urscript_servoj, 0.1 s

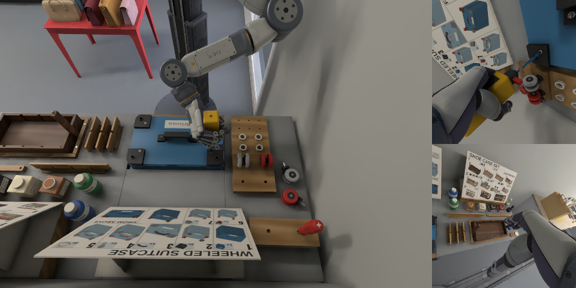R joints 114 10 -87 110 -102 95 -81, 445 67 466, 0 0 -100, 100 0 0, 96, tips 15 -12 123, 21 106 124, 4 106 125, -13 107 122, -28 104 102. L joints -13 65 -12 115 5 -98 14, 336 574 167, -46 79 -41, -86 -29 41, 13, tips 15 -31 122, 26 -79 126, 5 -39 103, -9 -31 91, -20 -35 101. Torso joints 820. Base. Camera 618 762 723, -38 -30 -87, -63 78 1
servoj([1.9874, 0.1786, -1.5148, 1.9147, -1.7788, 1.6595, -1.4212]) # right
rq_move(0) # right
set_thumb([0.015, -0.012, 0.123]) # right
set_index([0.021, 0.106, 0.124]) # right
set_middle([0.004, 0.106, 0.125]) # right
set_ring([-0.013, 0.107, 0.122]) # right
set_little([-0.028, 0.104, 0.102]) # right
servoj([-0.2232, 1.1393, -0.2133, 2.0095, 0.0787, -1.7058, 0.2388]) # left
rq_move(222) # left
set_thumb([0.015, -0.031, 0.122]) # left
set_index([0.026, -0.079, 0.126]) # left
set_middle([0.005, -0.039, 0.103]) # left
set_ring([-0.009, -0.031, 0.091]) # left
set_little([-0.020, -0.035, 0.101]) # left
set_torso([0.820])
set_base([0.000, 0.000, 0.0000])

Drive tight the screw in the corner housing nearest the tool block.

servoj([1.9873, 0.1748, -1.5155, 1.9094, -1.7788, 1.6595, -1.4230]) # right
servoj([-0.2264, 1.1369, -0.2204, 2.0045, 0.0749, -1.6942, 0.2395]) # left
rq_move(254) # left
set_thumb([0.018, -0.067, 0.109]) # left
set_index([0.024, -0.064, 0.125]) # left
set_middle([0.005, -0.032, 0.095]) # left
set_ring([-0.008, -0.024, 0.080]) # left
set_little([-0.018, -0.036, 0.101]) # left
set_base([0.000, 0.000, 0.0002])
